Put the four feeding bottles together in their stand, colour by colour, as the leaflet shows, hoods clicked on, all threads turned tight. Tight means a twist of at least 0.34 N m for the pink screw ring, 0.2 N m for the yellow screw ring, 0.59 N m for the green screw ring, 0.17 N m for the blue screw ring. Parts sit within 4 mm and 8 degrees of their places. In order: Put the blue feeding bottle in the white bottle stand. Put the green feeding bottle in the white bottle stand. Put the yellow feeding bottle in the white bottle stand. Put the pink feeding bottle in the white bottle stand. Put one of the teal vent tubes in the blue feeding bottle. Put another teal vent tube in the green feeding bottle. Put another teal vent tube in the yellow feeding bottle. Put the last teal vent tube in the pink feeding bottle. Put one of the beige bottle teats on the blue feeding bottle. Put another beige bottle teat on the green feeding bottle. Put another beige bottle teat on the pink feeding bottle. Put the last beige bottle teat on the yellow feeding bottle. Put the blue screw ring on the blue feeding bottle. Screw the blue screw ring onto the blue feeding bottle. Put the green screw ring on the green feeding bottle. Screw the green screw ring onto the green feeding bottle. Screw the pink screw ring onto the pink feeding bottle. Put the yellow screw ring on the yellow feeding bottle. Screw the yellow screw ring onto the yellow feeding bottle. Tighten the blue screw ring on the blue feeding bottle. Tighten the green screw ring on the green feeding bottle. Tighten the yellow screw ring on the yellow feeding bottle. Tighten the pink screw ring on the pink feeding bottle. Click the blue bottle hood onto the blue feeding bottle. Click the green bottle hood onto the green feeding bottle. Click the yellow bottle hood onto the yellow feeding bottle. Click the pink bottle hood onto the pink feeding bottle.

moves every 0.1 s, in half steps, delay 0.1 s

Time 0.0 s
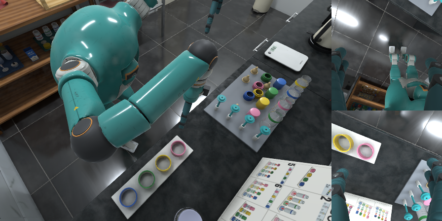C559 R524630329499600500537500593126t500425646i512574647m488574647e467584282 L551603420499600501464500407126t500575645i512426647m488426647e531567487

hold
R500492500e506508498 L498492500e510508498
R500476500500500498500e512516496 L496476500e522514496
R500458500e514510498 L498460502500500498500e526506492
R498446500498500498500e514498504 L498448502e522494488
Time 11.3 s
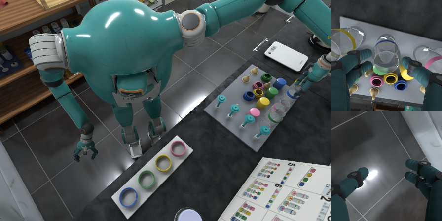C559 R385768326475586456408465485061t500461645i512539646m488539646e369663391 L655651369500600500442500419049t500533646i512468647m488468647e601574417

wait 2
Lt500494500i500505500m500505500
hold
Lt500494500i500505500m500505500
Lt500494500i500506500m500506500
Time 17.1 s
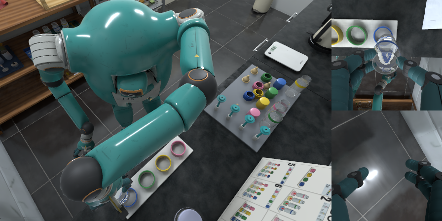C559 R385768326475586456408465485061t500461645i512539646m488539646e369663391 L469639262501600500426501433032t500524645i512475647m488475647e523582313

L512544498
L504554500
L500544500
L500528500
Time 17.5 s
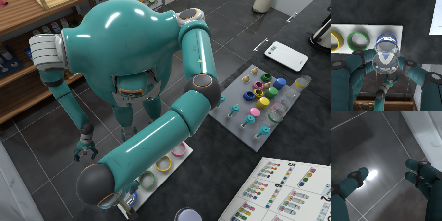C559 R385768326475586456408465485061t500461645i512539646m488539646e369663391 L472647262502600501426502433032t500524645i512475647m488475647e525587312

hold
L500504500
hold
hold
Lt500493498i500506498m500506498
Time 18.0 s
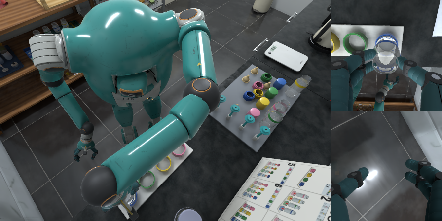C559 R385768326475586456408465485061t500461645i512539646m488539646e369663391 L473651262502600501426502433032t500524645i512475647m488475647e525589312

L500498500t500501500i500501500m500501500
Lt500502500i500498500m500498500
L500494500t500502500i500497500m500497500
L500480500t500503500i500496500m500496500
L504466502t500506500i500494500m500494500
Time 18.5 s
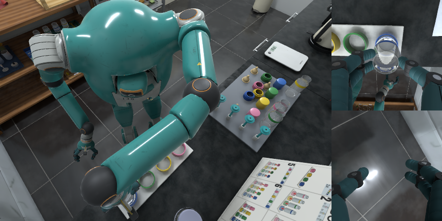C559 R385768326475586456408465485061t500461645i512539646m488539646e369663391 L473651262502600501426502433037t500527646i512473647m488473647e525588312

L520462510
L540466520t500504500
L574478535
L600492547
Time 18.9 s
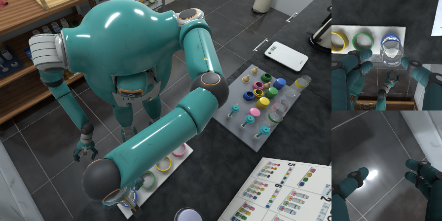C559 R385768326475586456408465485061t500461645i512539646m488539646e369663391 L477643264502600501426502433048t500533646i512468647m488468647e531584313

L614500555e628484533
L619500557
L621500559
L621500557
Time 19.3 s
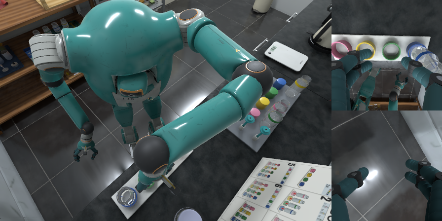C559 R385768326475586456408465485061t500461645i512539646m488539646e369663391 L501642276502600500426502433049t500533646i512467647m488467647e559580320

L623500557500500500500
L623500559
L621500559e589492591
L619500557e579488599
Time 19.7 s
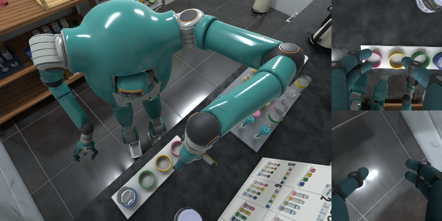C559 R385768326475586456408465485061t500461645i512539646m488539646e369663391 L527642289501600500426501433049t500533646i512467647m488467647e583580337

L619500557
L623502557
L621500557
L621498557
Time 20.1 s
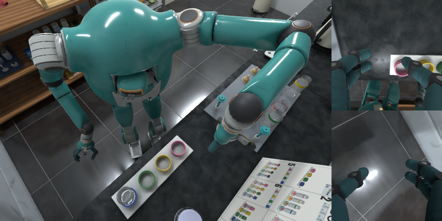C559 R385768326475586456408465485061t500461645i512539646m488539646e369663391 L556642304501600500426501433049t500533646i512467647m488467647e601578367

L621500557
L621500559
L621500559
L621500559
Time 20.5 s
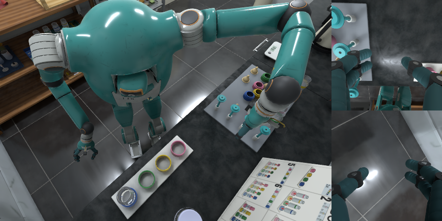C559 R385768326475586456408465485061t500461645i512539646m488539646e369663391 L582642318501600501426501433049t500533646i512467647m488467647e605577390

L621500559500500500500
L619500557
L612502555
L600504549
